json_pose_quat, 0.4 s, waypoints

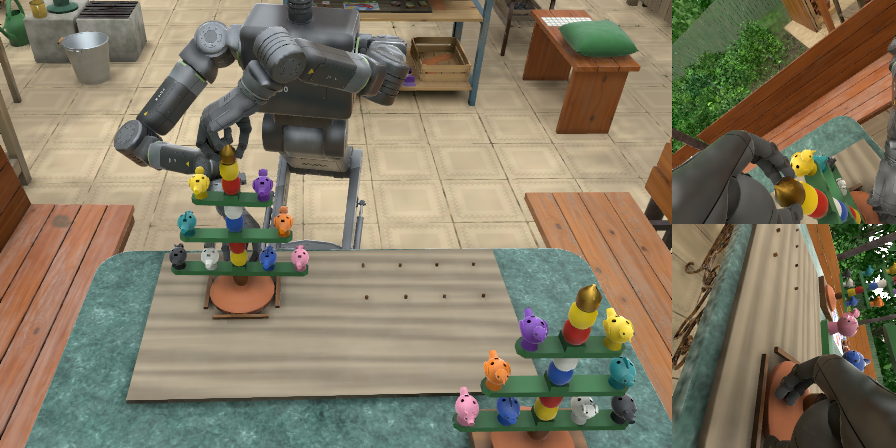R 509 -62 46, 49 -15 -86, 33 94 2, 40, tips 14 19 124, 23 74 125, 6 75 125, -10 40 66, -21 39 60. L 582 -33 384, 0 0 -100, -25 97 0, 24, tips 16 -27 124, 24 -67 125, 6 -66 125, -10 -41 58, -22 -41 53. Base. Camera 1520 296 999, -77 -10 -63, -14 99 2
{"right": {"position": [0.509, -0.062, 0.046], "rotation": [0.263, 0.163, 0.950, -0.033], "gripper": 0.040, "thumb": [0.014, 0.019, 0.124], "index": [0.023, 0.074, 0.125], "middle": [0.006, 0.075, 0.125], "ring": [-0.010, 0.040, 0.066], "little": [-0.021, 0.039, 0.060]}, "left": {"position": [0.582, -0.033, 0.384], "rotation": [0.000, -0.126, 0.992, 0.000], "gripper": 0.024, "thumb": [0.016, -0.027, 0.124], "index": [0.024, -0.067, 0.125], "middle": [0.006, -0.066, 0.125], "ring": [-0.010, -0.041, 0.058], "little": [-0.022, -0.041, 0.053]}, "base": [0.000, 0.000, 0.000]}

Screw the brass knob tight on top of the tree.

{"right": {"position": [0.510, -0.065, 0.038], "rotation": [0.255, 0.164, 0.952, -0.044], "gripper": 0.045, "index": [0.024, 0.074, 0.125], "middle": [0.007, 0.085, 0.129], "little": [-0.021, 0.040, 0.058]}, "left": {"position": [0.583, -0.033, 0.384], "rotation": [-0.002, -0.448, 0.894, 0.000], "gripper": 0.030, "thumb": [0.016, -0.024, 0.124], "index": [0.024, -0.070, 0.125], "middle": [0.006, -0.069, 0.125], "ring": [-0.010, -0.041, 0.060], "little": [-0.021, -0.040, 0.054]}}
